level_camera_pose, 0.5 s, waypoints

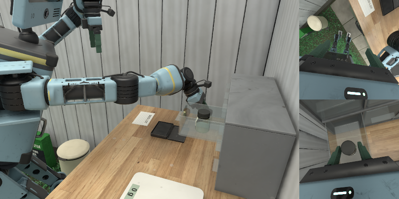R 262 478 871, 56 80 -21, -36 1 -93, 51. L -227 183 930, 0 100 0, 41 0 -91, 110. Camera 528, 0 42 91, 100 0 0
R565620468556580479464501407051 L443546483500600500541500409110

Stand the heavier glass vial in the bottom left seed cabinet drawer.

R554599472556580479464500407051
